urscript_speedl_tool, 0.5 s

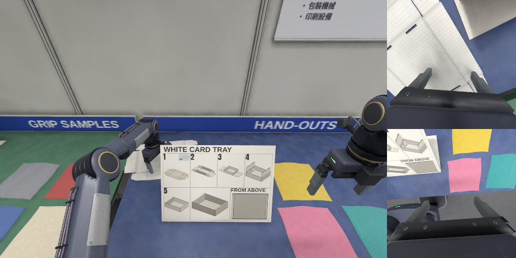R 359 397 270, 0 100 0, 100 0 0, 110. L -174 678 606, 9 100 -4, -52 1 -85, 97. Base. Camera 1510, 0 61 80, 100 0 0

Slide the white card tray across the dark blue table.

speedl(in_tool([0.000, 0.000, 0.000, 0.00, 0.00, 0.00]), a=5) # right
rq_move(0) # right
speedl(in_tool([0.000, -0.004, 0.007, -0.05, -0.05, 0.63]), a=5) # left
rq_move(19) # left
set_base([0.000, 0.000, 0.000])
